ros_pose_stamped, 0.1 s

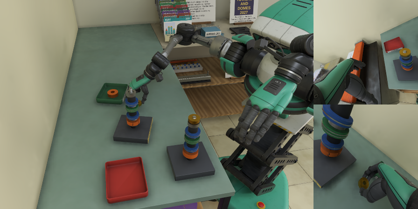R 541 -378 45, 1 0 -100, 87 -50 1, 27, tips 15 27 123, 23 70 125, 5 68 124, -10 43 56, -22 42 51. L 530 171 281, 0 0 -100, -100 0 0, 96, tips 15 12 123, 21 -106 124, 4 -106 125, -13 -107 122, -28 -104 102. Base. Camera 1006 396 691, -48 -65 -59, -80 60 -1
right_pose: {position: {x: 0.5409, y: -0.3781, z: 0.0447}, orientation: {x: 0.866, y: 0.500, z: 0.003, w: 0.002}}
right_gripper: {position: 0.0271}
right_thumb: {thumb_x: 0.0153, thumb_y: 0.0273, thumb_z: 0.1234}
right_index: {index_x: 0.0232, index_y: 0.0704, index_z: 0.1250}
right_middle: {middle_x: 0.0049, middle_y: 0.0684, middle_z: 0.1243}
right_ring: {ring_x: -0.0098, ring_y: 0.0427, ring_z: 0.0555}
right_little: {little_x: -0.0220, little_y: 0.0419, little_z: 0.0509}
left_pose: {position: {x: 0.5298, y: 0.1714, z: 0.2807}, orientation: {x: 0.707, y: -0.707, z: -0.001, w: 0.000}}
left_gripper: {position: 0.0960}
left_thumb: {thumb_x: 0.0151, thumb_y: 0.0120, thumb_z: 0.1231}
left_index: {index_x: 0.0211, index_y: -0.1057, index_z: 0.1242}
left_middle: {middle_x: 0.0040, middle_y: -0.1062, middle_z: 0.1253}
left_ring: {ring_x: -0.0125, ring_y: -0.1069, ring_z: 0.1215}
left_little: {little_x: -0.0281, little_y: -0.1044, little_z: 0.1022}
base: {forward: 0.0000, left: 0.0000, turn_left: 0.000}

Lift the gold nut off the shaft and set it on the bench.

right_pose: {position: {x: 0.5405, y: -0.3779, z: 0.0437}, orientation: {x: 0.866, y: 0.501, z: 0.003, w: 0.003}}
right_gripper: {position: 0.0126}
right_thumb: {thumb_x: 0.0183, thumb_y: 0.0623, thumb_z: 0.1074}
right_index: {index_x: 0.0209, index_y: 0.0501, index_z: 0.1189}
right_middle: {middle_x: 0.0052, middle_y: 0.0517, middle_z: 0.1173}
right_ring: {ring_x: -0.0107, ring_y: 0.0424, ring_z: 0.0558}
right_little: {little_x: -0.0216, little_y: 0.0417, little_z: 0.0515}
left_pose: {position: {x: 0.5295, y: 0.1717, z: 0.2808}, orientation: {x: 0.707, y: -0.707, z: -0.001, w: 0.000}}
base: {forward: 0.0001, left: 0.0001, turn_left: 0.000}
